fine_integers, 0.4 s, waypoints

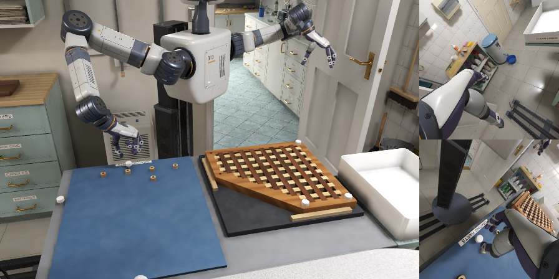R 74 -468 72, 0 -1 -100, 33 94 -1, 32, tips 15 23 124, 24 70 125, 7 70 125, -10 40 66, -21 39 59. L 451 300 279, 0 0 -100, -96 -30 0, 96, tips 15 12 123, 21 -106 124, 4 -106 125, -13 -107 122, -28 -104 102. Base. Camera 921 -1163 700, -51 72 -48, 81 58 1
7373,-46813,7228,5325,30960,-80,3207,1508,2304,12428,2359,6984,12535,668,7039,12497,-958,4034,6610,-2115,3928,5929,45052,29964,27866,25290,-18636,53,9600,1508,1198,12309,2108,-10568,12423,399,-10622,12529,-1252,-10686,12156,-2814,-10439,10221,0,0,0

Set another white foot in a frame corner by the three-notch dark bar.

7271,-46931,4038,5325,30981,-31,3212,1516,2377,12446,2361,6984,12533,666,7045,12494,-962,4036,6543,-2097,3938,5931,45051,29932,27880,25291,-18635,48,9600,1508,1197,12309,2108,-10568,12423,399,-10622,12529,-1252,-10686,12156,-2814,-10439,10221,6,8,2
